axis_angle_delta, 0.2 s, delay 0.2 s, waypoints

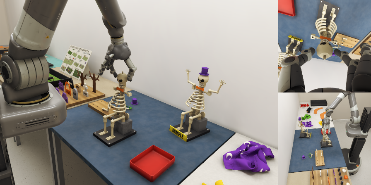R 493 107 332, 23 13 -96, -43 90 2, 62, tips 0 -44 175, 30 114 165, 0 42 178, -30 115 165. Base. Camera -13 -755 636, 54 76 -37, 82 -56 5

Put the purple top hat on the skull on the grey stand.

position: 0.5 0.3 0.2; rotation: 0.99 -0.04 -0.16 0.3; gripper: 6.3; thumb: 0.0 0.0 0.0; index: 0.0 1.0 -0.8; middle: 0.0 0.1 0.0; ring: 0.0 0.9 -0.7
